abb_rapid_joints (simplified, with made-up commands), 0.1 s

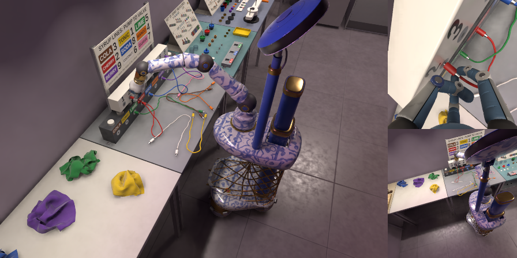R joints -5 42 29 59 -31 62 -148, 693 192 1049, 40 1 -92, -92 -3 -40, 25, tips 0 28 100, 10 13 146, -11 12 147. Torso joints 497. Base. Camera -142 1227 2169, 27 -62 -74, -92 -39 -1
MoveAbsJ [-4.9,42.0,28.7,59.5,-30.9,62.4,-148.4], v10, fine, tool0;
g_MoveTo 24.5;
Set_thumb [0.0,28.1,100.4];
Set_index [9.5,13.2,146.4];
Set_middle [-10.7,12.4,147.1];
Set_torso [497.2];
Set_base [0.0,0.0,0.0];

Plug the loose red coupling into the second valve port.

MoveAbsJ [-5.5,43.9,28.4,56.0,-31.3,63.2,-149.3], v150, fine, tool0;
g_MoveTo 10.3;
Set_thumb [0.0,28.1,101.9];
Set_index [1.7,1.4,140.6];
Set_middle [-1.2,2.1,141.5];
Set_base [0.2,0.0,0.0];
